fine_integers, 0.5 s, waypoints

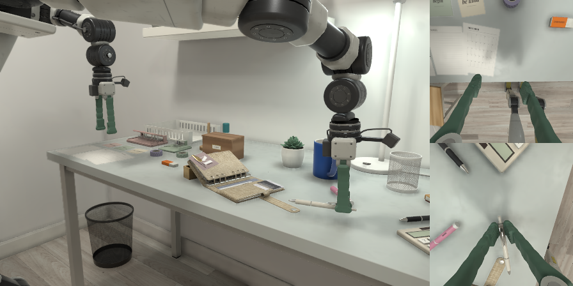R 626 -576 42, 2 -6 -100, -93 -36 0, 10. L 480 234 137, 0 0 -100, -9 -100 0, 83. Camera -91 -869 346, 70 68 -22, 70 -71 0
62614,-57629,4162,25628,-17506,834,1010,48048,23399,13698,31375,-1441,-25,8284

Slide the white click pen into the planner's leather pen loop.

58438,-51033,4798,19342,-24172,606,774,48038,23421,13703,31379,-1449,-18,8284
